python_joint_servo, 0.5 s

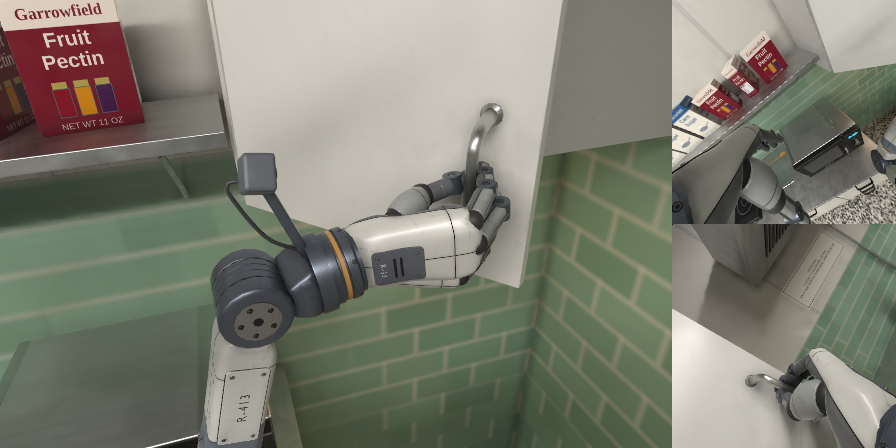R joints 50 7 25 129 -64 -67 92, 327 -507 1643, 64 -75 18, -76 -65 1, 0, tips 16 47 121, 21 53 125, 5 49 122, -12 45 119, -27 57 109. L joints 161 5 -80 63 -63 115 -113, 266 -28 1723, 0 0 -100, -100 0 0, 96, tips 15 12 123, 21 -106 124, 4 -106 125, -12 -107 122, -28 -104 102. Torso joints 902. Camera -24 -296 1810, 86 -20 -47, -26 -96 -6
right.servo_j([0.864, 0.118, 0.438, 2.253, -1.123, -1.172, 1.600])
right.gripper.move(0.000)
right.move_thumb(0.016, 0.047, 0.121)
right.move_index(0.021, 0.053, 0.125)
right.move_middle(0.005, 0.049, 0.122)
right.move_ring(-0.012, 0.045, 0.119)
right.move_little(-0.027, 0.057, 0.109)
left.servo_j([2.808, 0.093, -1.397, 1.102, -1.104, 2.009, -1.973])
left.gripper.move(0.096)
left.move_thumb(0.015, 0.012, 0.123)
left.move_index(0.021, -0.106, 0.124)
left.move_middle(0.004, -0.106, 0.125)
left.move_ring(-0.012, -0.107, 0.122)
left.move_little(-0.028, -0.104, 0.102)
torso.move(0.902)

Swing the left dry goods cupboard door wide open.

right.servo_j([0.840, -0.082, 0.045, 2.356, -1.790, -1.344, 1.644])
right.move_thumb(0.021, 0.081, 0.098)
right.move_index(0.019, 0.030, 0.113)
right.move_middle(0.005, 0.043, 0.119)
right.move_ring(-0.012, 0.044, 0.119)
right.move_little(-0.027, 0.055, 0.108)
left.servo_j([2.814, 0.090, -1.394, 1.101, -1.100, 2.012, -1.968])
